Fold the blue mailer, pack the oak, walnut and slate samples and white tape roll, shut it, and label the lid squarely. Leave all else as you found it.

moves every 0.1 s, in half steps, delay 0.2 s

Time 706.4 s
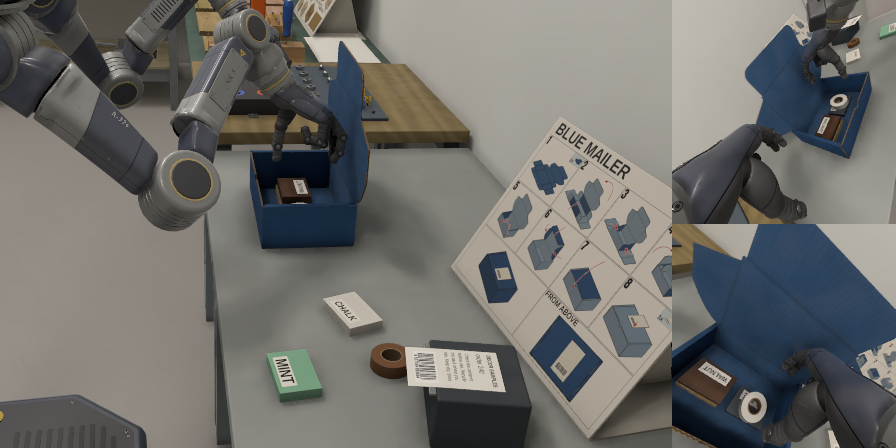C527 R493628560500600500599500517082t515498624i524595625m507595625r490540566l478539560e451616489 L467616623508600496410509542082t515502624i523405626m506405625r490460566l479461559e393626638

Re528446470
Re525446473
Re515462482
hold
hold
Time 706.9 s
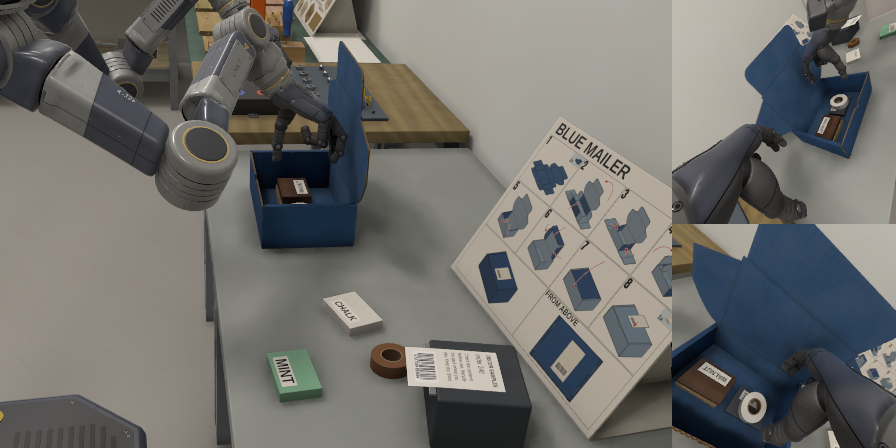C527 R493628560500600499599500517082t515498624i524595625m507595625r490540566l478539560e458603481 L467616623508600496410509542082t515502624i523405626m506405625r490460566l479461559e393626638

hold
R494486500502498493500t500508500i500492500m500493500 L500502494501508496500t500492500i500506500m500507500
R489470499502500487500t500512500i500488500m500488500 L501506489504516492500t500487500i500510500m500512500
R487456498503500482500t500512500i500488500m500488500 L502510487505522490500t500488500i500510500m500512500
R484448501503500478500t500511500i500488500m500488500 L503512482506526487500t500488500i501510500m500512500
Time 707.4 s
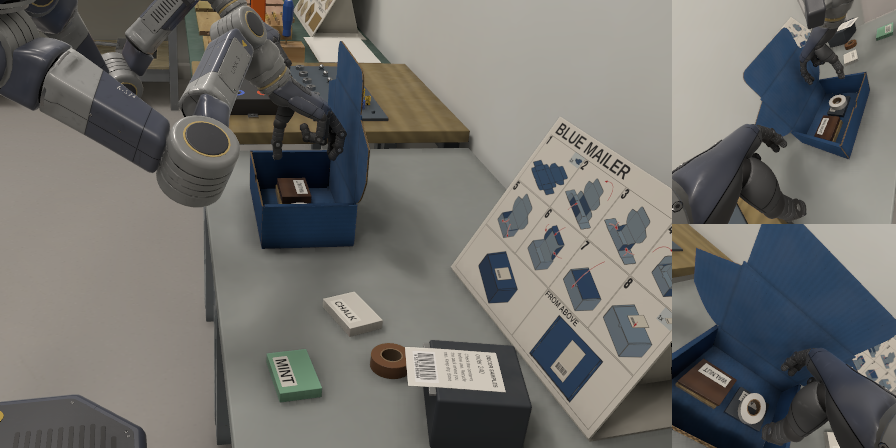C527 R493627560503600501598497517074t515502624i524591625m507591625r490540566l478539560e459601480 L468616622509599496412510546074t515498624i523409626m506408625r490460566l479461559e392626638

R484446501505500475500t500510500i500488500m500488500e508480499 L503512482506530486500t500489500i501510500m500511500
R484446501505500477500t500510500i500490500m500489500e509478501 L503512482506532486500t500492500i500506500m500505500
R483446499503500478500t500508500i500495500m500494500e509478503 L505514482506530486500t500498500i500506500m500504500
R482446502503500476500t500501500e509478508 L505514482506530486500t500502500i500502500
R484444501505500475500t501508498i499494499m499494498r500500498l501500498e509476508 L503514482506530486500t500496499i500504499m500505499r500500499l500500499
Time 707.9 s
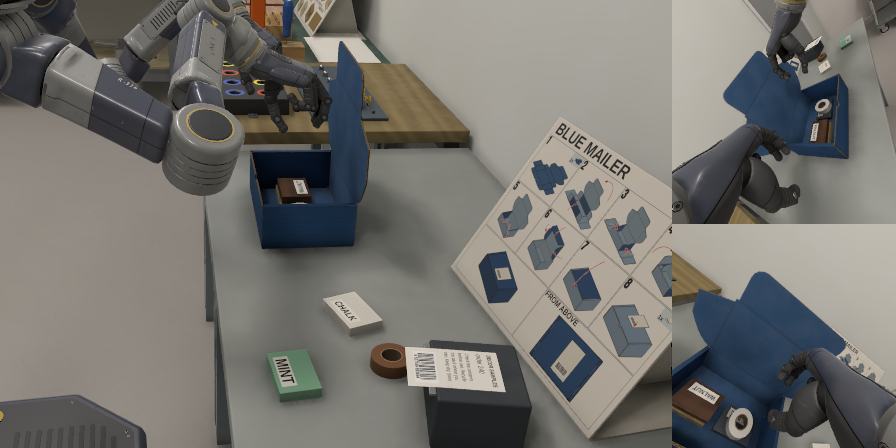C527 R490613560524597504596476517039t515519625i524573625m507572626r490540566l478539560e460597480 L469620618521598498428516568043t515481624i524423626m506424626r490460566l479461559e390629636

R484444501505500475500t500501500i500499500m500498500r500500501l501500500 L503514482506530486500t500498500i500501500m501501500r500501500l500500501
R485444500503500478500t501508499i499496500m500496499r500500499l500500499 L503514482506530487500t500496499i500503499m500502499r500500499l500499500
R490442503503500478500t500498501i500502501m500503501r500500501l500500501 L505514482506530487500t500501500i500499500m500498500r500500501l500500501
R501440508503500482500 L505514482506530486500
R514440512503500489500e509462514 L505516482506530486500
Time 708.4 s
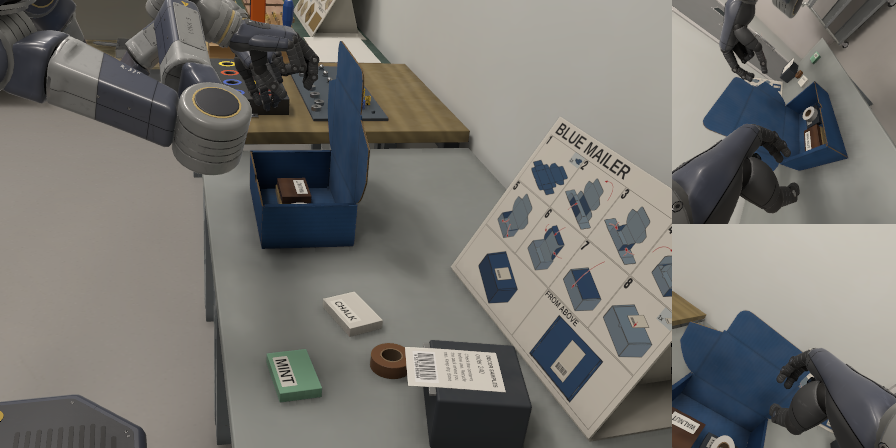C527 R487597561544589508588455515028t516526624i523569625m506568625r490540565l479539559e463590482 L471624613532595496453520586037t515479624i524427625m506428625r490460565l479461560e389631634

R533446517500500500500 L507518481508532485500
R547458521499500509500 L510522478506530487500
R553466521498500513500 L516532472505524490500
R550472520498500513500 L521540466504518492500
R540478514497500511500 L519538469503510495500
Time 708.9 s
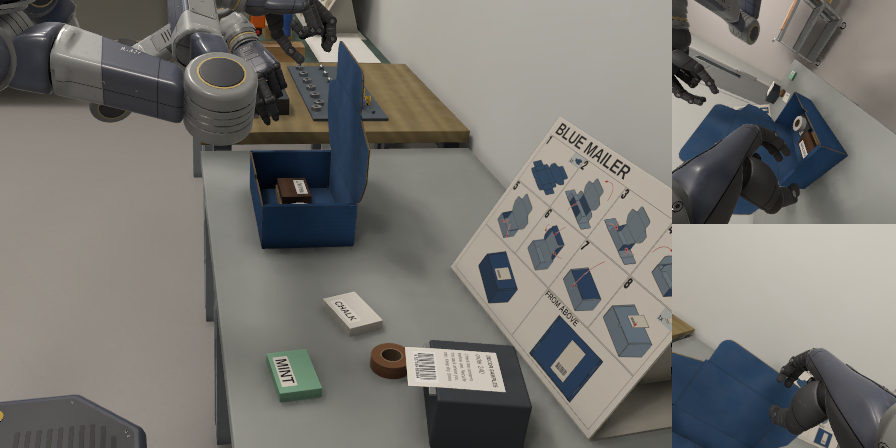C527 R495584566546588508587453515033t515523625i523571626m506571625r490540566l479539560e465582487 L474629608542590491481518596040t515480624i524426625m506426625r490460566l478461560e390631633

R526484510499500509500 L515528476
R512490505 L506514487
L501504496
R497498499
hold
